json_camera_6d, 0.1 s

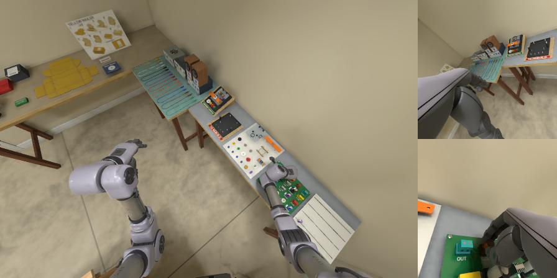R 490 205 891, 21 34 92, 97 -19 -16, 4, tips 5 42 120, 21 57 124, 5 66 126, -12 43 56, -28 40 50. L -290 81 579, -7 38 92, -5 92 -38, 96, tips 15 12 123, 26 -105 124, 5 -106 125, -16 -106 122, -40 -102 103. Base. Head -6 64. Camera 930, 0 -43 -90
{"right": {"position": [0.490, 0.205, 0.891], "rotation": [-0.117, -0.922, 0.369, 0.970, -0.186, -0.158], "gripper": 0.004, "thumb": [0.005, 0.042, 0.120], "index": [0.021, 0.057, 0.124], "middle": [0.005, 0.066, 0.126], "ring": [-0.012, 0.043, 0.056], "little": [-0.028, 0.040, 0.050]}, "left": {"position": [-0.290, 0.081, 0.579], "rotation": [0.996, 0.077, 0.042, -0.055, 0.922, -0.383], "gripper": 0.096, "thumb": [0.015, 0.012, 0.123], "index": [0.026, -0.105, 0.124], "middle": [0.005, -0.106, 0.125], "ring": [-0.016, -0.106, 0.122], "little": [-0.040, -0.102, 0.103]}, "base": [0.000, 0.000, 0.000], "head": [-0.099, 1.122]}

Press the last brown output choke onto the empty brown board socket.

{"right": {"position": [0.489, 0.214, 0.900], "rotation": [-0.115, -0.921, 0.372, 0.973, -0.181, -0.146], "gripper": 0.000, "thumb": [0.023, 0.084, 0.090], "index": [0.019, 0.033, 0.112], "middle": [0.005, 0.035, 0.109], "ring": [-0.012, 0.043, 0.056], "little": [-0.028, 0.040, 0.050]}, "left": {"position": [-0.291, 0.082, 0.579], "rotation": [0.996, 0.077, 0.043, -0.055, 0.922, -0.384], "gripper": 0.096, "thumb": [0.015, 0.012, 0.123], "index": [0.026, -0.105, 0.124], "middle": [0.005, -0.106, 0.125], "ring": [-0.016, -0.106, 0.122], "little": [-0.040, -0.102, 0.103]}, "base": [0.000, 0.000, 0.000], "head": [-0.099, 1.122]}
